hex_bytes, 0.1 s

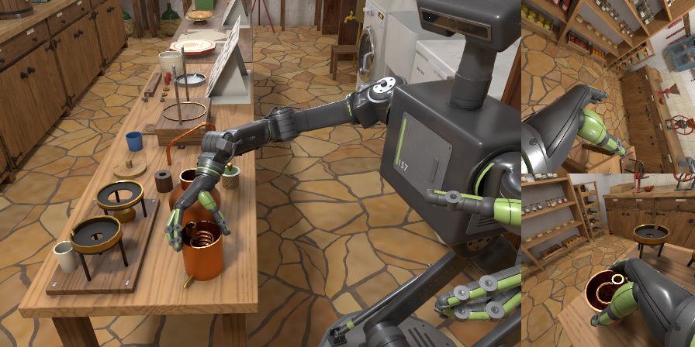R -131 610 683, 31 72 -62, -90 0 -44, 94, tips 15 -7 124, 21 102 125, 4 102 125, -12 102 121, -28 100 105. L 188 303 323, -96 20 21, 10 -42 90, 96, tips 15 12 123, 21 -106 124, 4 -106 125, -13 -107 122, -28 -104 102. Base. Camera 699, 0 55 84, 100 1 0

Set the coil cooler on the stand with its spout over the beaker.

8008008008008008001968018167FD8008467F18007ED7FD8007E27FF8057E3808800800800800800800000800800800800800800800800800800800800800800800800800800
